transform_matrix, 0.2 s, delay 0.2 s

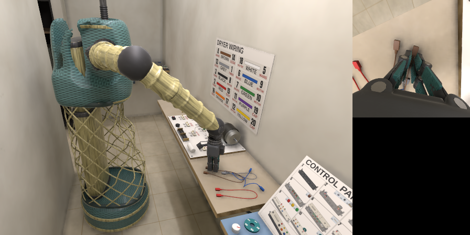R 670 -535 869, 6 -2 -100, 38 93 0, 11. Base. Camera 441 -1426 1589, 3 89 -45, 100 -2 3
matrix: -0.923 0.379 0.061 0.670 0.378 0.925 -0.025 -0.535 -0.066 0.000 -0.998 0.869; gripper: 0.011
base: 0.000 0.000 0.000

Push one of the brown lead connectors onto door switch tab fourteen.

matrix: -0.925 0.379 0.036 0.672 0.379 0.925 -0.013 -0.536 -0.039 0.001 -0.999 0.893; gripper: 0.009
